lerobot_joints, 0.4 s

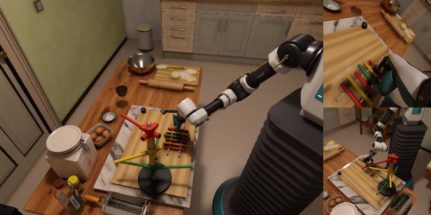R joints -4 31 99 7 -103 121, 325 -474 848, 17 13 -98, -46 -87 -20, 11, tips 18 29 106, 18 65 108, 7 43 74, -10 40 66, -21 39 60. Torso joints 432. Base. Camera 802 108 1712, -40 -61 -69, -82 58 -3
{"j1.pos": -3.9, "j2.pos": 31.1, "j3.pos": 99.0, "j4.pos": 6.5, "j5.pos": -103.4, "j6.pos": 121.1, "grip.pos": 11, "thumb_x.pos": 17.7, "thumb_y.pos": 28.6, "thumb_z.pos": 106.4, "index_x.pos": 17.5, "index_y.pos": 65.3, "index_z.pos": 108.1, "middle_x.pos": 6.5, "middle_y.pos": 43.5, "middle_z.pos": 73.8, "ring_x.pos": -9.8, "ring_y.pos": 39.9, "ring_z.pos": 66.2, "little_x.pos": -21.0, "little_y.pos": 38.7, "little_z.pos": 59.9, "t1.pos": 432.1, "forward.pos": 0.0, "left.pos": 0.0, "turn_left.pos": 0.0}

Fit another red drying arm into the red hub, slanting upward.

{"j1.pos": -8.8, "j2.pos": 40.0, "j3.pos": 95.7, "j4.pos": 27.9, "j5.pos": -98.7, "j6.pos": 139.3, "grip.pos": 11, "thumb_x.pos": 17.6, "thumb_y.pos": 27.9, "thumb_z.pos": 106.6, "index_x.pos": 17.5, "index_y.pos": 65.3, "index_z.pos": 108.0, "middle_x.pos": 6.5, "middle_y.pos": 43.4, "middle_z.pos": 73.2, "ring_x.pos": -9.9, "ring_y.pos": 39.9, "ring_z.pos": 66.1, "little_x.pos": -21.2, "little_y.pos": 39.2, "little_z.pos": 59.6, "t1.pos": 432.1, "forward.pos": 0.0, "left.pos": 0.0, "turn_left.pos": 0.0}
